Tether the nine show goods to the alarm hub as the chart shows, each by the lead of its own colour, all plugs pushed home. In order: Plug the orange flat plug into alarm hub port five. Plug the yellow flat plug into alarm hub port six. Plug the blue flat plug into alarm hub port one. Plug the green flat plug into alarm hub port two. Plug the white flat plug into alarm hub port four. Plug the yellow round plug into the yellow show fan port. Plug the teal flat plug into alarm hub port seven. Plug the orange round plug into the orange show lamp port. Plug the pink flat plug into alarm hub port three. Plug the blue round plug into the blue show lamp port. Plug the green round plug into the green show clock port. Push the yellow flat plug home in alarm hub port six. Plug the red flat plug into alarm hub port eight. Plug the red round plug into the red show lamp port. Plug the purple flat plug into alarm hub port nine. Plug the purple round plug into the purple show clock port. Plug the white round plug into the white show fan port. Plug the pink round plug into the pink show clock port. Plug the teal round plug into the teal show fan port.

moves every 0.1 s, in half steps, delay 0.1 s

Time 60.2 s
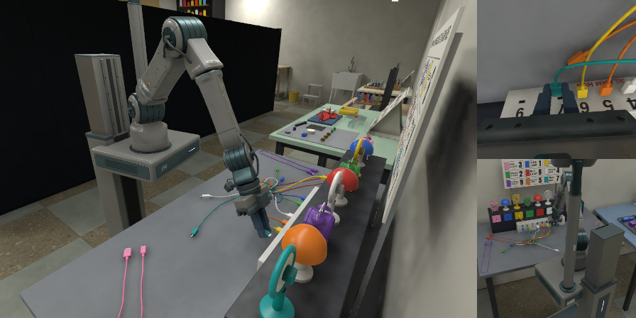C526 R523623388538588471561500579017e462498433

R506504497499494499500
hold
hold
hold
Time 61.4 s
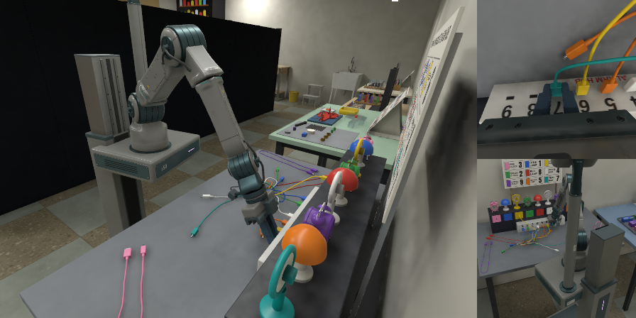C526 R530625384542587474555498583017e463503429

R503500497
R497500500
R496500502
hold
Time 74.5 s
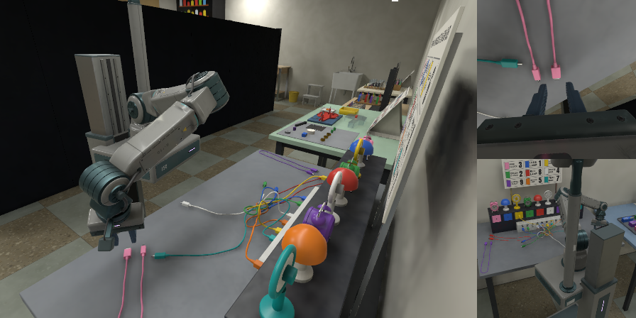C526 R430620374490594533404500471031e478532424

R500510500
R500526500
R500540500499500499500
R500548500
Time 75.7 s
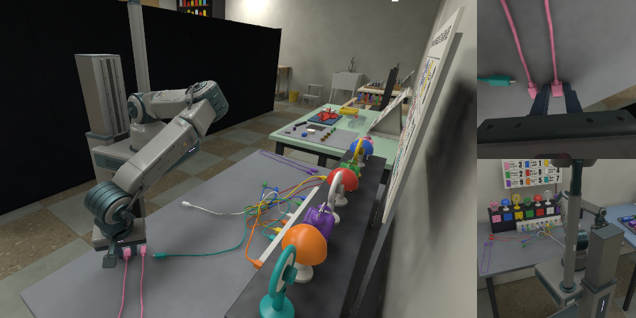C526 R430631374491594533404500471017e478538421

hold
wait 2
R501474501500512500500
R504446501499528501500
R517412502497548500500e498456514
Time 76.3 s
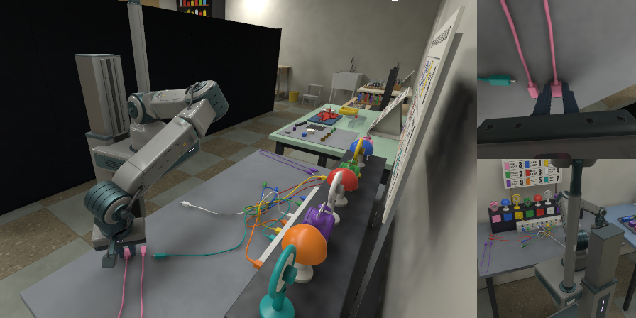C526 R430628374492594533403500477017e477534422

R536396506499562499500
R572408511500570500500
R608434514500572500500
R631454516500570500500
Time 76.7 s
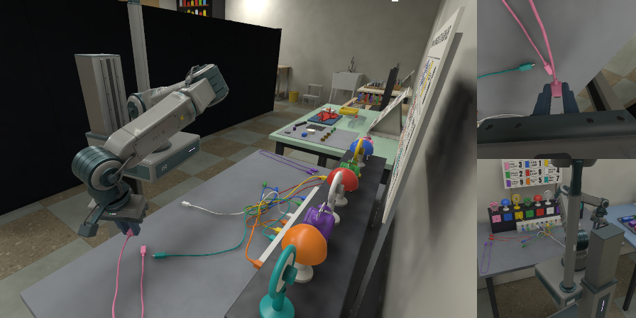C526 R437611375505594532401500515017e478526427

R634462519499568499500e540478568
R634464519500568497500e540484571
R634464519500568497500e539484575
R630466526499568499500e536482584
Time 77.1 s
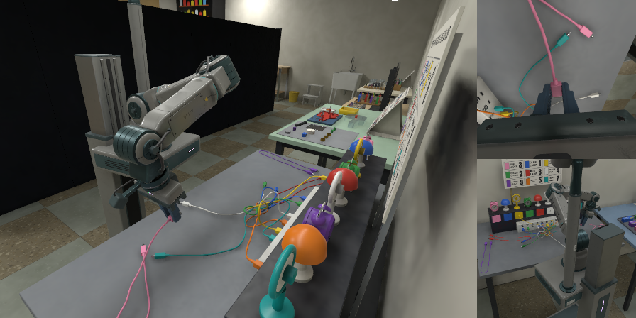C526 R468601380522594525424500565017e488520445

R623472542499566499500e537482601
R612480565499564499500e536484616
R600488583499560499500e531484631
R585496597499556499500e524488641
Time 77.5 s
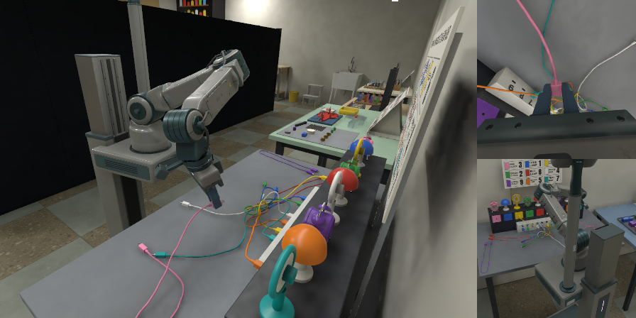C526 R490596388530594514457500590017e494518462

R577502605501552499500e514496645
R573504607501552499500e504502650
R571504608500550500500e493508653
R571504608500550500500e482514653
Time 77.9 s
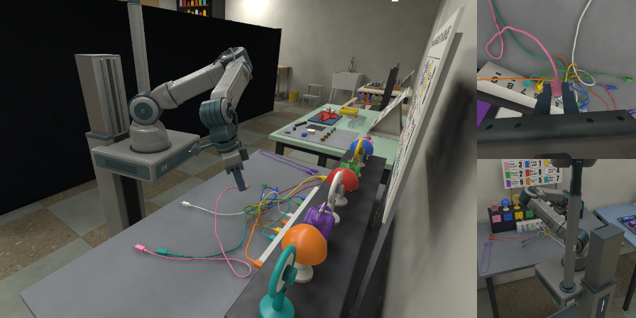C526 R509596412534594500500500600017e496517501

R571504608500550500500e473524648
R573508607499552499500e466534638
R575518595500550497500e468542618
R571550556500542497500e492556564
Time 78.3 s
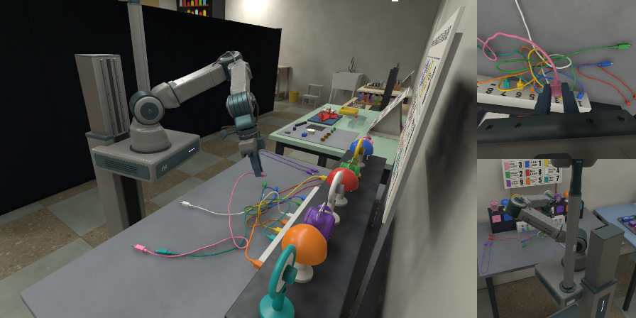C526 R523598435531594487536501593017e490524529

R565578507501532499500e522570512
R556594467501520499500e540572469
R547590448500512500500e545566446
R543570439500506500500e542554435
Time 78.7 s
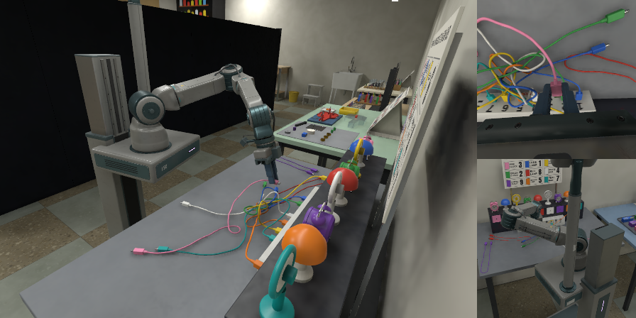C526 R535611437528594482553500584017e494535529

R546548439e535540434
R545530446e525528444
R537520458e518522454
R522508474
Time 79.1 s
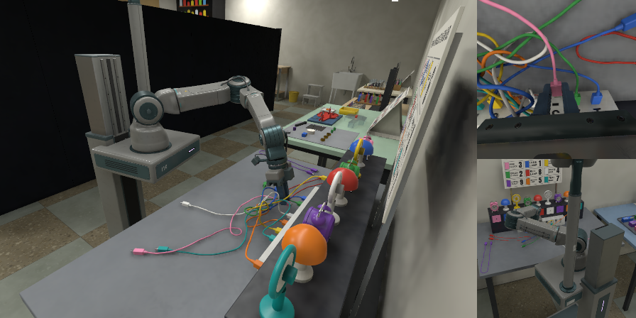C526 R545622426527594481556500583017e501544517

hold
hold
R500500500
hold
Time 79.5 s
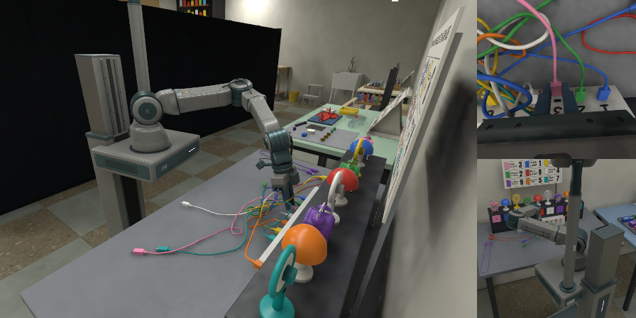C526 R548623422528594481556500583017e503545513

hold
hold
R500500500500502500500
hold
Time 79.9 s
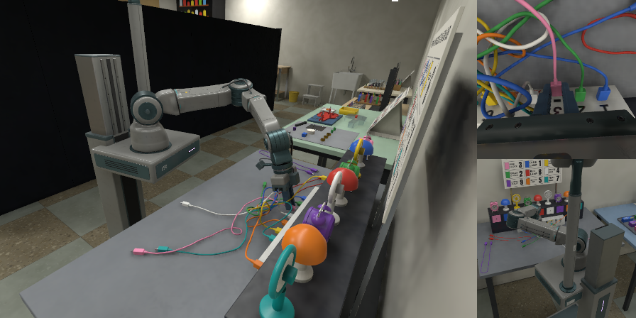C526 R548624422528594481556500583017e503545513

R503500497500500497500
R504502493503500494500
R507504490503502494500
R508504491
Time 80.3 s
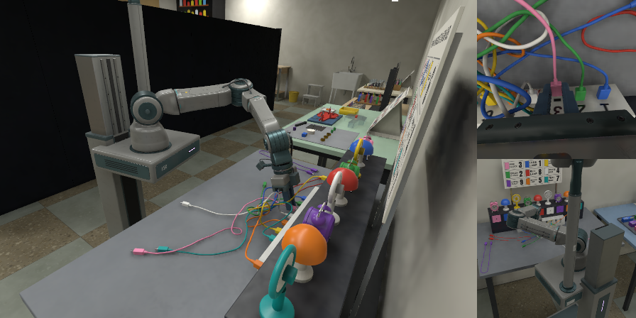C526 R548624421530594482557498582017e503545512

R510502493500500497500
R511500491
R515500487
R522500485
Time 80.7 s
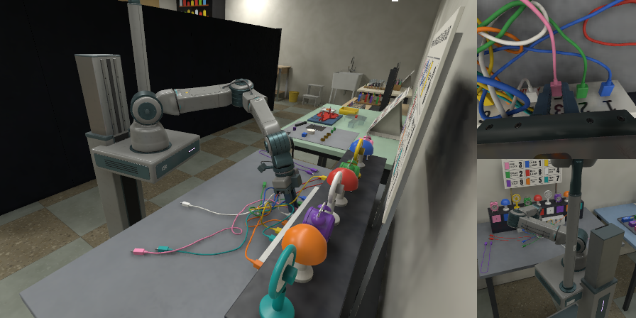C526 R550624420531593482557497582017e503545510

R521500484500500500500
R515502487
R507502493
R501502499e499506510
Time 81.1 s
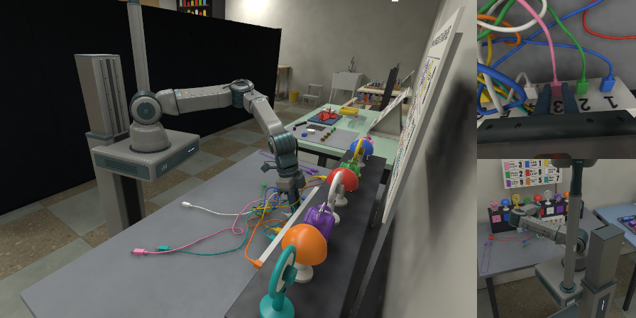C526 R552624419530594484557497582017e504546507

R499502499
R499502499
hold
hold
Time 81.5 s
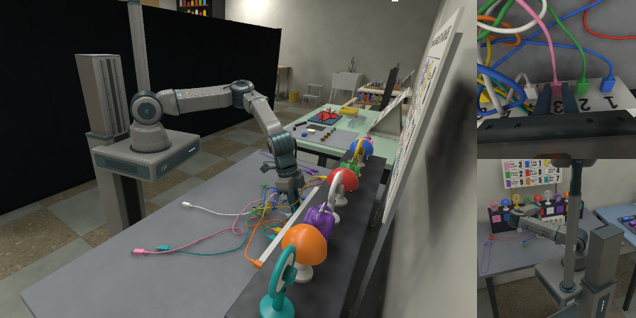C526 R552624419531593482557497582017e504546509

hold
R504500496502500504500
R508500491504500507500
R512500490
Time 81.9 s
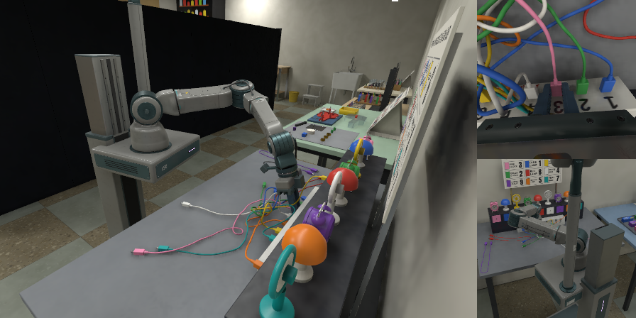C526 R552624419530594483557497582017e504546508

R514502488
hold
R512502490
R505502494
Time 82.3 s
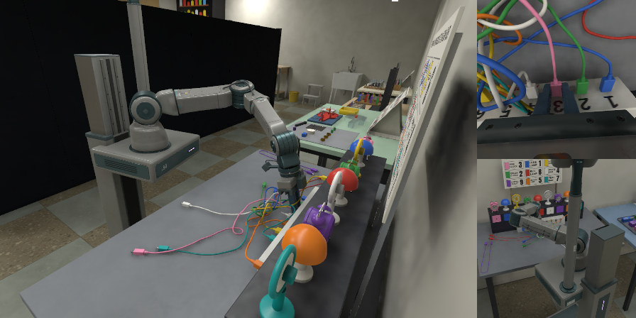C526 R552624419527595485557497582017e505546506

R497502500
R496502502
hold
hold
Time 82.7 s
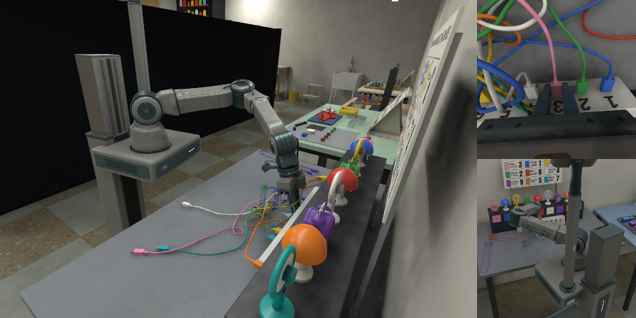C526 R552624419529594484557496582017e504545507

R496500499500500503515
R496500499500500503514
R499500501500500500500
hold
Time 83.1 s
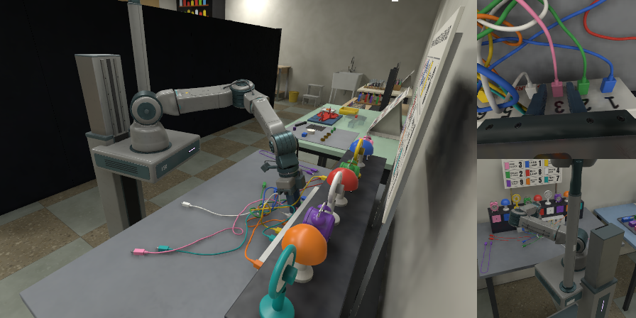C526 R552624419528595484557497582031e504546507

R499488501500496500500
R494464503500490500500
R486432509500478500500e490458507
R481400518500466500500e483438512
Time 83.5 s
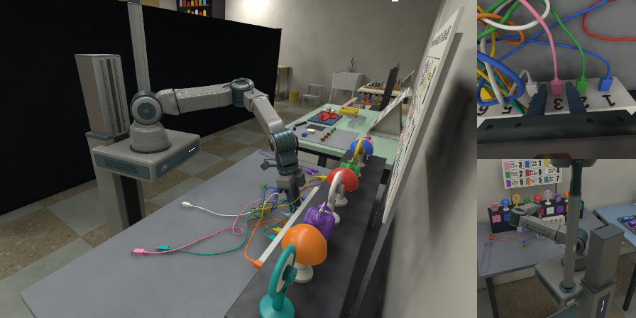C526 R551619420529595486552497585031e503541508

R478394529500452500495e479430513
R480410544499436499500
R486446558499424499500
R492480567500420500500
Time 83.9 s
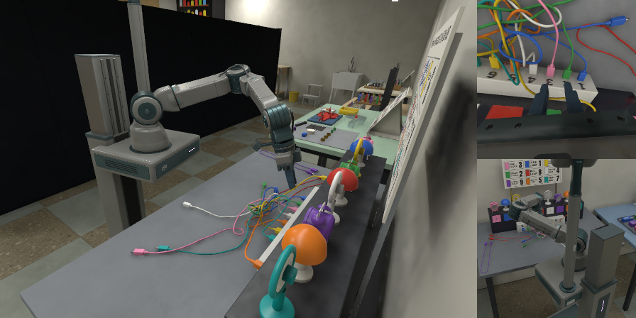C526 R547601425533594495523497597026e500530510

R495504569500420500500e490480507
R492510570499420499500e492486509
R491510571500420500500e493490507
R492508570501420499500e495492506
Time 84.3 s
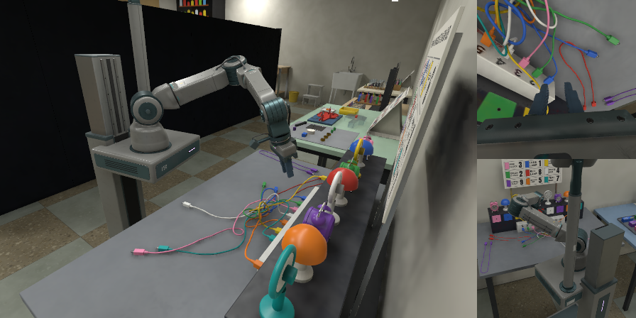C526 R545600442531594515459499591026e496523513

R492512567501420499500e497496506
R489516567501420499500e497498509
R490536560501422499500e504512501
R491568547503426500500e515536495
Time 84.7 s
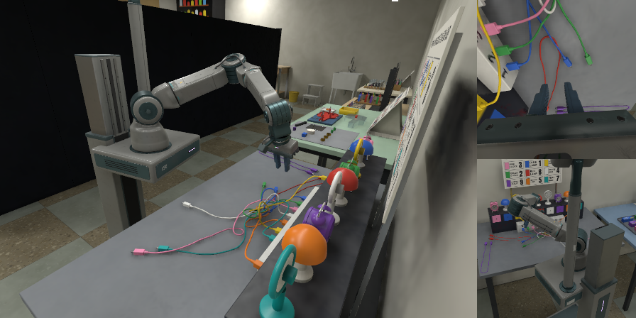C526 R543602454521593529420500560026e496522514

R492584529503442500500e522550491
R496576513501462499500
R497552503501480499500
R499524499500492500500
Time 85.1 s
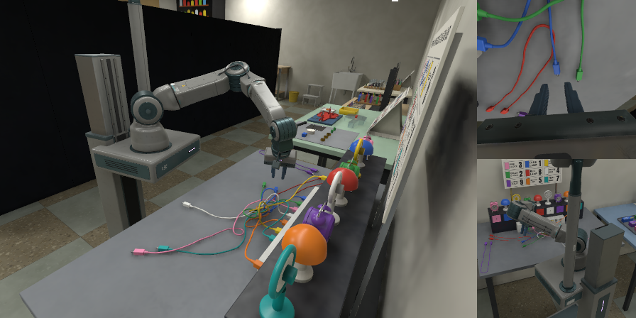C526 R542617461508593536402500521026e499530512

hold
hold
hold
hold
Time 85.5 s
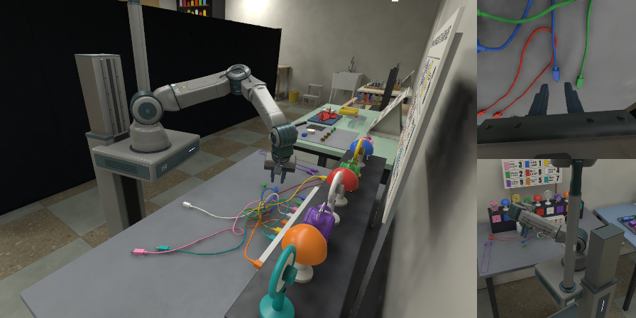C526 R542620461507593537402500518026e500532512

R502514504500500500494
R500530508
R500544508
R500546506
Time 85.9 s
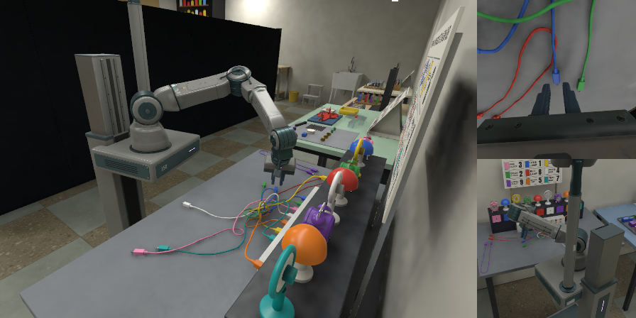C526 R542625462507593537402500518020e501535512

R501536501
R501522501
R500510500
hold
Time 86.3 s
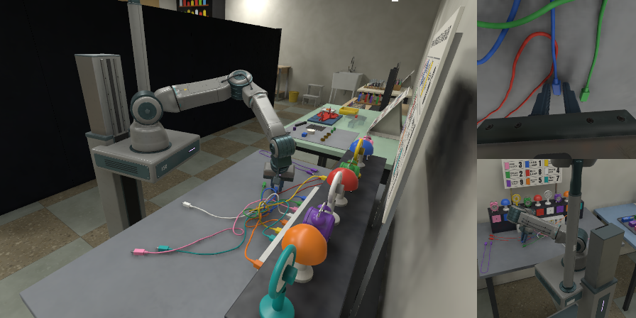C526 R542631463507593537402500518020e502538511

hold
R500498500500500500480
Re500506503
hold
hold
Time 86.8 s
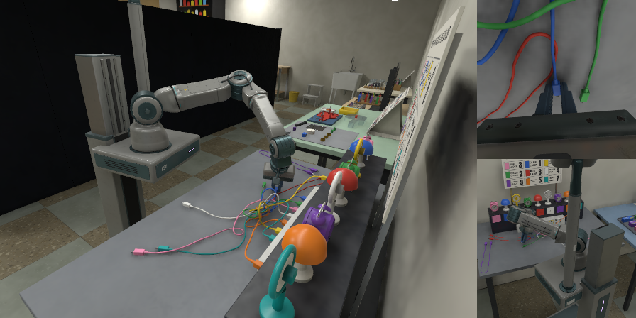C526 R542631463507593537402500518012e502539512

R500500500
hold
hold
R500476500500508500500
R501448499500520500500
